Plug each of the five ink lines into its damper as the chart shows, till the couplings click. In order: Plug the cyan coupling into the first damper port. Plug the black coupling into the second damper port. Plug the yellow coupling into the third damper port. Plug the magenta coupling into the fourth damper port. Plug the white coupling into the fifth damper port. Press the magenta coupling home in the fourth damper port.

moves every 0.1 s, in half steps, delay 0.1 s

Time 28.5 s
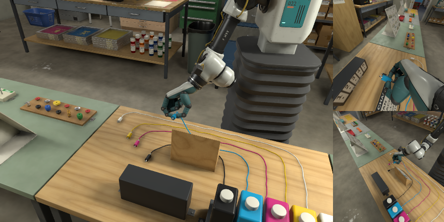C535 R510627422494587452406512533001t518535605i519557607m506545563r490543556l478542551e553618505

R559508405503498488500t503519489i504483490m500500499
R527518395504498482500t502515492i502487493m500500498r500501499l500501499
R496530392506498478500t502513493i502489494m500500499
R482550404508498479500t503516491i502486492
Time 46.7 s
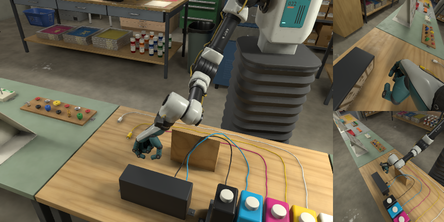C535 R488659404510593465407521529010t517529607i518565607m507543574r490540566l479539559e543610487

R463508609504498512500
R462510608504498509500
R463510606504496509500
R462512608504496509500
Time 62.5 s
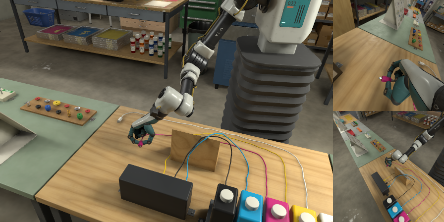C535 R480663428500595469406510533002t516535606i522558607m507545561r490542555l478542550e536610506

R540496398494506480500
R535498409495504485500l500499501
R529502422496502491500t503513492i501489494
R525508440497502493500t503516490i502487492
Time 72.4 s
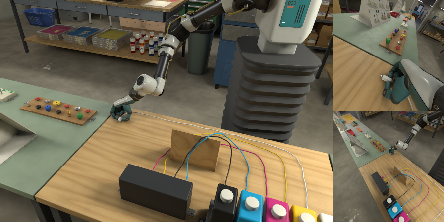C535 R450676482491596472404500529004t518533607i518560608m506544574r490540566l478539559e516583543

Rt502520487i504481486m500500497r500500497
Rt503523486i505480486m500500497l501500497
Rt503523486i505480487m500500497r500500497
Rt503519490i504482490m500500497r500500497l501500498
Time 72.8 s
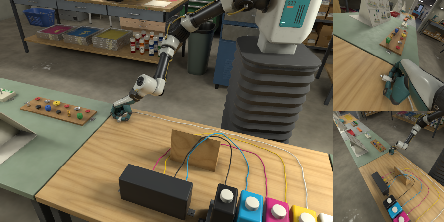C535 R450676482492596472404500529001t518535604i519558606m506544571r490540563l479539557e516584543

Rt502518491i503483491m500500497l501501498
Rt502520488i504481488m500500497r500500497l500500498
Rt503522486i505479486m500500497l500500498
Rt503522485m500500497r500501497l500500498
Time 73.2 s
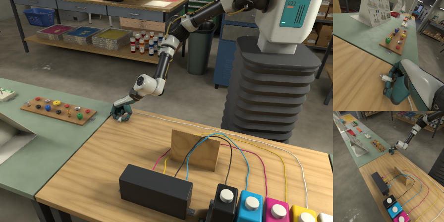C535 R450676482492596472404500529000t518535605i519558607m506544567r490540560l479540554e516584543

R501490498m500500497l500501498
R502470497m500501498r500501498
R506450483498500499500t503521487i504480487m500501498r500501498l500501499
R516434458498500496500t503517490i504483490m500501498l500501498
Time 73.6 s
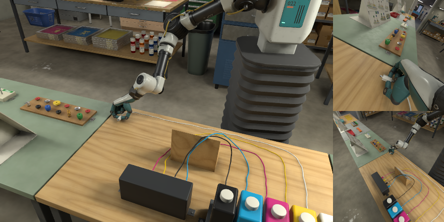C535 R450674482491596472404500529000t518536605i519558607m506544564r490541558l479540552e515581543

R528440432500502493500t502514492i503486492
R538460408499504490500t502512493i502488494r499501499l500501499
R542482394497504489500
R544492391496504488500t502510494i502490495r500502499
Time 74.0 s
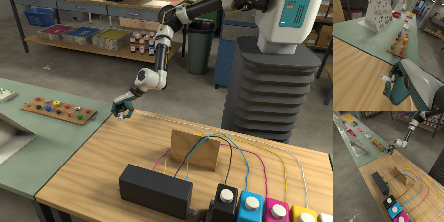C535 R456663467496595470405505531002t518535606i518558607m506545562r490542556l478542550e507571538

R544494391496504488500t502511494i502489495
R543494388497504489500t502510494i502490495r500501500
R544496386497504489500m500500501
R544496386497504489500
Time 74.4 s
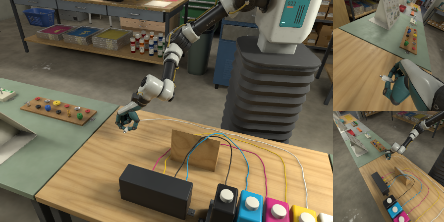C535 R465663445503595468407514533002t518534606i519558607m506545562r490543555l478542550e517593527

R543496388496504488500
R543494388496504488500
R543494392496504491500
R543494392496504491500
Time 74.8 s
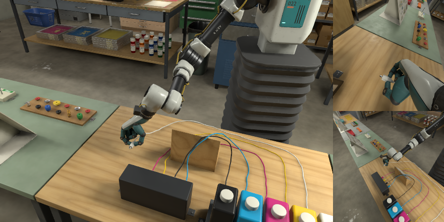C535 R474663422511593466409523535002t518534606i519558607m506545563r490543556l478542550e529605505

R540498400498502492500
R535504413497502493500
R526508434t501512494i502489495
R518508452
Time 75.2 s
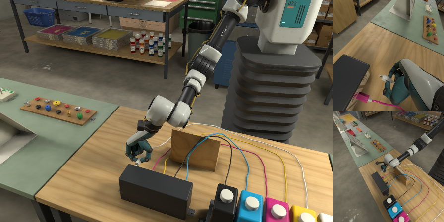C535 R481664402516592464412529536002t518534606i519558607m506545563r490543556l478542550e539605482

R512506470
Rt501511494i501491495
Rt502511494
hold
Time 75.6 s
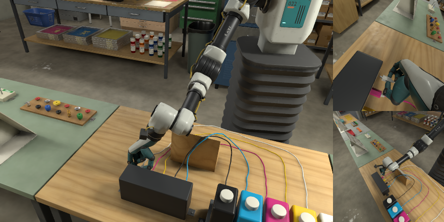C535 R483665396515592464412529536002t517534606i519558607m506545563r490543556l478542550e543603473

hold
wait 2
R503496502
R504496505
hold
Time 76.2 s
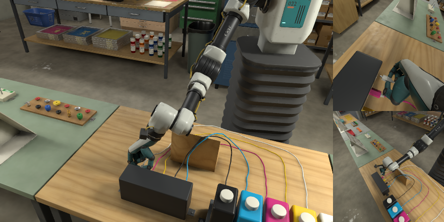C535 R483665397515592464412529536002t518534606i519558607m506545563r490543556l478542550e543603473

hold
R502494501
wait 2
R501494498500498500500
R501494494500494500500
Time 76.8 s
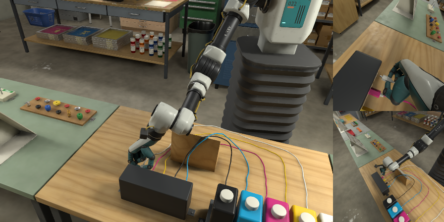C535 R483665397515592464412529536002t518534606i519558607m506545563r490543556l478542550e543603474

R501496491
R501496491
R502496489
R504494486
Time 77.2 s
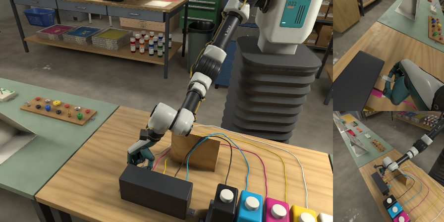C535 R483665395516592464411529534002t518534606i519558607m506545563r490543556l478542550e543602471

R502494485t502512493i502490496
R501494484t502515491i502487494
R498492480t503517489i503485492
R498492480t503518489i501482488
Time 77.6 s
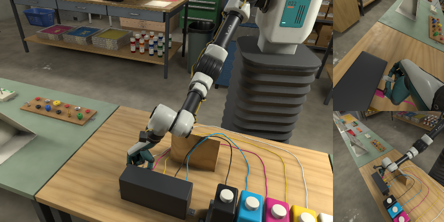C535 R483665394516592465411529535001t517536605i521558608m506545563r490543556l478542550e544600468

R500490477t504518489i499479485
R501490479t507520488i504477483
Rt507519489i505477484
R502490482
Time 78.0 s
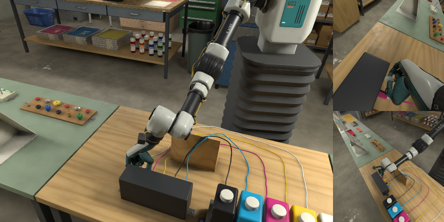C535 R482666392516592465411529535000t514538603i518559608m506545563r490543556l478542550e544598465

hold
hold
R502488482
R502486482
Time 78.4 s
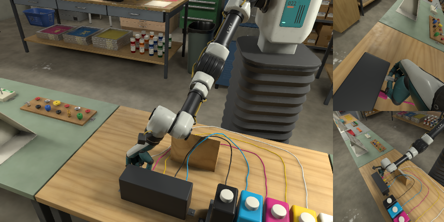C535 R482666392516592465411529535000t514538603i518559608m506545563r490543556l478542550e544597465

hold
hold
hold
hold
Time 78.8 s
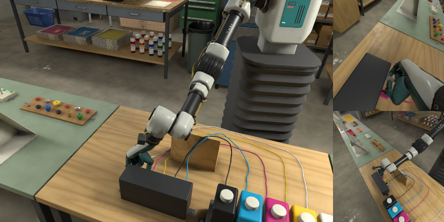C535 R482665391516592465411529535000t515538603i518559608m506545563r490543556l478542550e544597464

R503492495t504515492i504482488
R502494501500500500500t501505498i501493497
R502496501t500499500i500501500
R502496501t500497502i500503500
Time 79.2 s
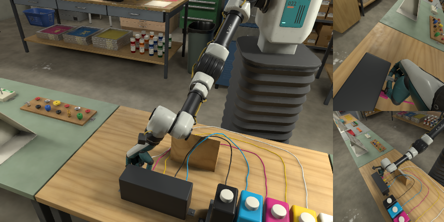C535 R482665391516592464411529535000t515537603i518559609m506545563r490543556l478542550e544598465

Rt500495501i500504499
R503494502t499483501i498516498m500499505r500498504l501498502
R504478505t499475509i497526507m500499506l501498505
R504460509t499470512i497518508m500500506r500498507l501497505
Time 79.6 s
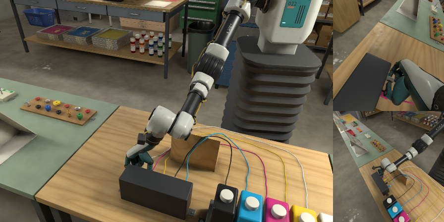C535 R482665391517592464411530535010t515530605i517566608m506545564r490543556l478541551e544598465

R499442525498500508500t500482509i499509507m500500506r500500504l500499505
R498434541495500511500t500495503i500500502m500500505r500500502
R497430559492500516500t499504500r500500502l500501503
R493426573487502520500t500505500m500500502r500500502l501500502
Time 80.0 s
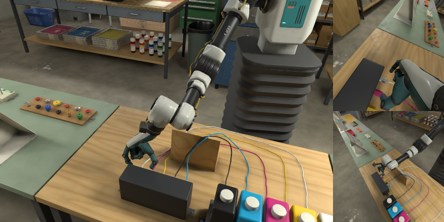C535 R482656395513592463410526535045t514504616i515585617m506544572r490541562l478539557e541603475

R491430579486502522500t501503500r500500502
R491432576489500521500r500500502l500500501
R493440564490500520500l500500501
R498456546492500514500r500499501
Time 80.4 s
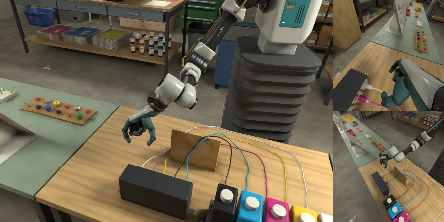C535 R480643408500590456407517534040t515509616i515585617m506544574r490541565l479539559e533607498

R499472528495500509500
R500486512
hold
hold
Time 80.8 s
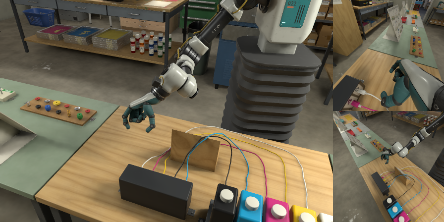C535 R478635417492587452406510533040t515509616i515585617m506544574r490540566l479539560e527604509

hold
hold
hold
hold
